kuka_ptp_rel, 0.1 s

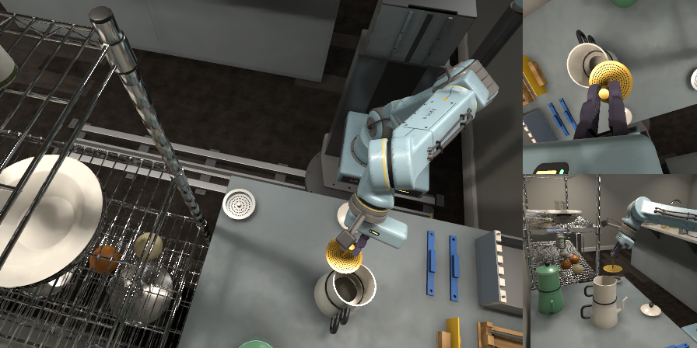R joints -27 22 -65 72 -124 -83 2, 593 -138 277, 49 -10 -86, -22 -98 -1, 12. Torso joints 303. Camera 799 -265 918, -44 -10 -89, -23 97 0

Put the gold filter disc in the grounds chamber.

PTP_REL {A1 0.05, A2 0.46, A3 0.46, A4 -0.08, A5 0.41, A6 0.34, A7 -0.25}
GRIP(0.0)
